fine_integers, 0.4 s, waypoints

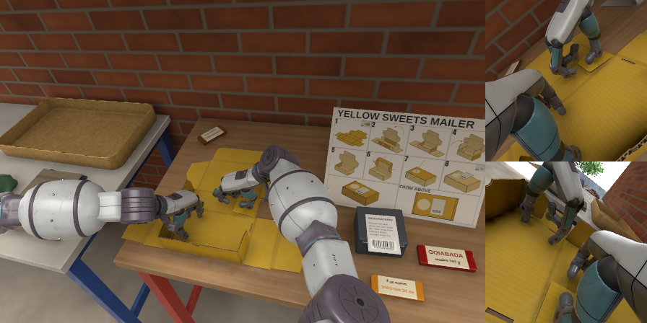R 826 -50 12, 1 18 -98, -1 98 18, 15, tips 25 34 132, 26 84 135, 9 54 93. L 719 56 23, 0 0 -100, -98 20 0, 39, tips 22 -17 154, 21 -99 155, 9 -54 93. Base. Camera 239 -356 835, 66 28 -69, 28 -95 -12
82606,-4982,1189,-97,31173,2793,1505,2474,3359,13225,2598,8387,13485,859,5421,9261,71938,5634,2321,-19887,24294,-61,3923,2160,-1718,15357,2097,-9928,15493,861,-5434,9268,0,0,0

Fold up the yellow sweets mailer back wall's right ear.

82860,-5694,950,-63,31213,2784,1498,2415,3377,13304,2598,8289,13485,860,5423,9266,71785,5652,289,-19900,24280,24,4249,2474,-1553,15424,2204,-10309,15465,861,-5449,9314,-2,11,6
